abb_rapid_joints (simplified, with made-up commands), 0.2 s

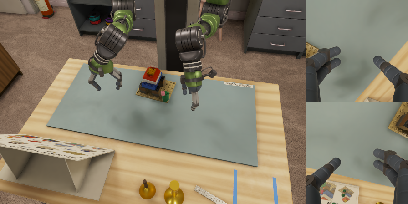R joints -15 12 101 -41 -102 -110, 538 -170 141, 0 0 -100, -39 92 0, 60, tips 0 -39 146, 12 38 147, -12 38 147. L joints -12 5 109 -22 -80 -148, 540 169 142, 0 0 -100, 92 40 0, 60, tips 0 39 145, 12 -38 147, -12 -38 147. Torso joints 628. Base. Camera 1065 198 816, -57 -20 -80, -24 97 -6
T_ROB_R: MoveAbsJ [-15.1,11.5,100.7,-40.7,-101.9,-110.2], v10, fine, tool0;
T_ROB_R: g_MoveTo 59.8;
T_ROB_R: Set_thumb [0.0,-39.0,145.6];
T_ROB_R: Set_index [11.5,37.7,146.5];
T_ROB_R: Set_middle [-11.5,38.0,146.9];
T_ROB_L: MoveAbsJ [-11.7,5.3,108.8,-22.3,-80.3,-147.5], v10, fine, tool0;
T_ROB_L: g_MoveTo 59.8;
T_ROB_L: Set_thumb [0.0,39.1,145.5];
T_ROB_L: Set_index [11.5,-37.9,147.0];
T_ROB_L: Set_middle [-11.5,-37.8,146.8];
Set_torso [628.3];
Set_base [0.0,0.0,0.0];

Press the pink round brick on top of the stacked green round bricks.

T_ROB_R: g_MoveTo 60.3;
T_ROB_R: Set_thumb [0.0,-39.3,145.6];
T_ROB_R: Set_index [11.5,38.0,147.3];
T_ROB_R: Set_middle [-11.5,38.4,147.0];
T_ROB_L: MoveAbsJ [-11.4,5.3,108.6,-22.2,-80.1,-147.7], v10, fine, tool0;
T_ROB_L: Set_thumb [0.0,38.6,145.4];
T_ROB_L: Set_index [11.5,-38.3,147.0];
T_ROB_L: Set_middle [-11.5,-38.2,146.8];
